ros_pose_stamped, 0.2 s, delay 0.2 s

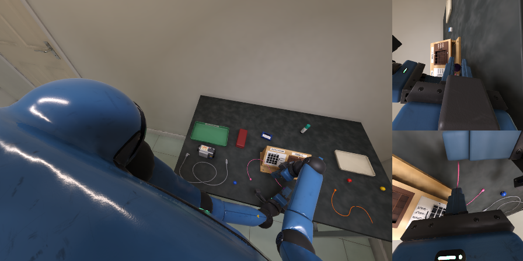R 563 -98 65, -4 30 -95, -98 18 10, 0. L 531 -180 49, 93 -22 -28, -28 4 -96, 18. Base. Camera 86 47 855, 44 37 -81, 65 -76 0
right_pose: {position: {x: 0.5627, y: -0.0976, z: 0.0647}, orientation: {x: -0.629, y: 0.763, z: 0.131, w: 0.079}}
right_gripper: {position: 0.0000}
left_pose: {position: {x: 0.5307, y: -0.1804, z: 0.0486}, orientation: {x: -0.503, y: 0.621, z: -0.477, w: 0.366}}
left_gripper: {position: 0.0184}
base: {forward: 0.0000, left: 0.0000, turn_left: 0.000}

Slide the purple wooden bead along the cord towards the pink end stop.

right_pose: {position: {x: 0.5643, y: -0.0992, z: 0.0643}, orientation: {x: -0.629, y: 0.763, z: 0.130, w: 0.079}}
left_pose: {position: {x: 0.5308, y: -0.1804, z: 0.0485}, orientation: {x: -0.503, y: 0.621, z: -0.477, w: 0.366}}
left_gripper: {position: 0.0002}
